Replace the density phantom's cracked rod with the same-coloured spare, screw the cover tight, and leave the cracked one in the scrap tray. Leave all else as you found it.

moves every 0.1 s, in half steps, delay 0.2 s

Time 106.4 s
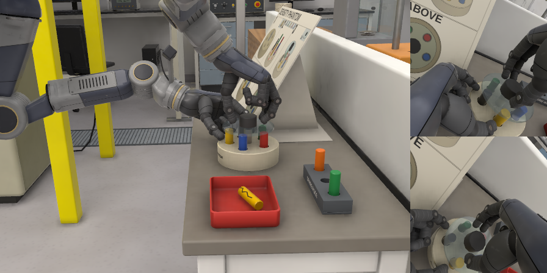C520 R519561445500600500600500504044t515517624i524576625m506576625r490541566l478539559e500492368 L513572455542551425412503452038t518490625i515417625m506456574r490460566l479461559e393564468

R502500500502412500500e485482438 Lt482498498
R502500500502424500500
R504498500502434500500 Lt482498499
R504498502500440502500 Lt482497499
R504500502500440500500
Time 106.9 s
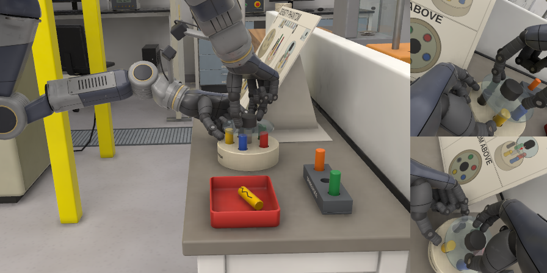C520 R518562445500600500557500582044t515517624i524576625m506576625r490541566l478539559e497487349 L513572455543551426413504452039t518490624i515417625m506456574r490460566l479461559e392564468

R502500502500438500500
R502500500500436500500e494588496
R500500502502434500500e494600514
R500502500500422500500e499580540
R500502500498406498500
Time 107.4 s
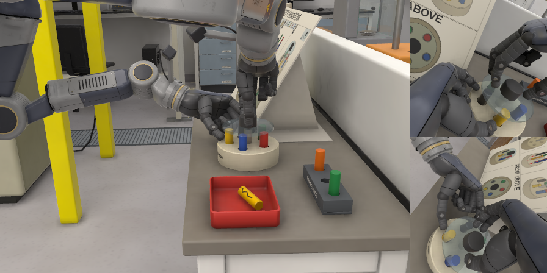C520 R519561445500600500509500600044t515517624i524576625m506576625r490541566l478539559e496498347 L513572455543551425412503452038t518489625i515417625m506456574r490460566l479461559e392564468

R500502502500398500500
R500500502500396500500t500503500i500497500m500497500e518486606 Lt482498498
R500500502500394498500t501508499m500497499
R502498500498398498500t500502500m500498500
R500498500498434498500t501509499i499495499m500495499
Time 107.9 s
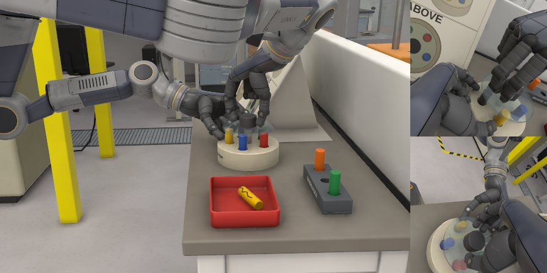C520 R519562445500600501424499565041t515519624i524574625m506575625r490541566l478539559e498508365 L513572455543551425412503452038t518490624i515417625m506456574r490460566l479461559e392564468

R500498502498476498500t500499501i500499500m500499501
R502500498498496498500i500501500
Ri500499501m500498501 Li497501500
Ri500496500m500495500
Ri500495500m500495500
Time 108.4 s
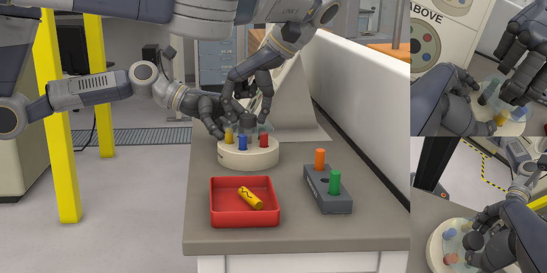C520 R519561445500600501405500530036t515521625i524572625m506572626r490541566l478539559e498505383 L513572455543551425412503452038t518490624i515417625m506456574r490460566l479461559e392564468

Rt500506499i500498500m500498499
Rt501518496i499494498m500494497r500500498l501500499
Rt502529491i498488496m499489495r500500497l501500497
R500500500500504500500t503530490i498486496m499487495 Li498501500
R500500500500538500500i498486496r500500497l501500497e505504450 Li498500500
